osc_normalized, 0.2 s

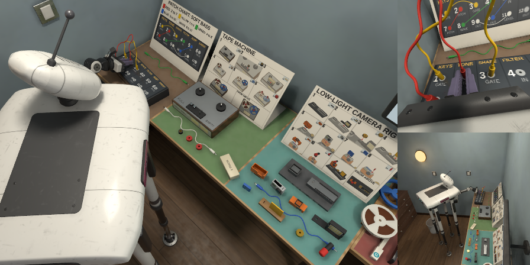R 837 -18 75, 62 -65 -45, -72 -69 0, 10. Base. Camera -401 -349 1129, 58 -2 -82, -5 -100 -1

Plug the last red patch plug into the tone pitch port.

[0.002, -0.001, 0.006, 0.000, 0.000, 0.000, 0.56, 0.000, 0.000, 0.000]
